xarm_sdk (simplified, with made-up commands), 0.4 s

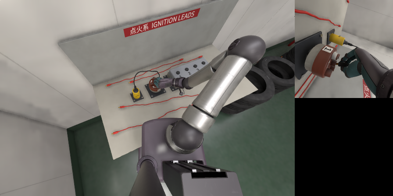R 485 77 136, 77 51 -39, -55 83 1, 0, tips 13 41 122, 25 57 126, 5 46 121, -10 42 58, -22 41 52. Base. Camera 4 152 836, 43 -1 -90, -2 -100 0
arm.set_servo_cartesian([484.8, 76.6, 135.8, 177.8, 67.3, -148.5])
arm.set_gripper_position(0)
arm.move_thumb(13.5, 40.9, 121.9)
arm.move_index(24.6, 57.4, 126.2)
arm.move_middle(5.2, 46.1, 120.7)
arm.move_ring(-10.1, 42.3, 57.7)
arm.move_little(-21.6, 41.4, 51.7)
base.move(0.0, 0.0, 0.0)

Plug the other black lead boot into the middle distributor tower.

arm.set_servo_cartesian([486.9, 74.4, 123.3, 159.1, 60.7, -165.8])
arm.move_thumb(24.4, 89.8, 84.9)
arm.move_index(14.6, 22.0, 106.6)
arm.move_middle(4.4, 28.9, 108.5)
arm.move_ring(-10.0, 42.1, 56.3)
arm.move_little(-21.1, 41.0, 52.1)
base.move(-0.1, -0.2, 0.0)
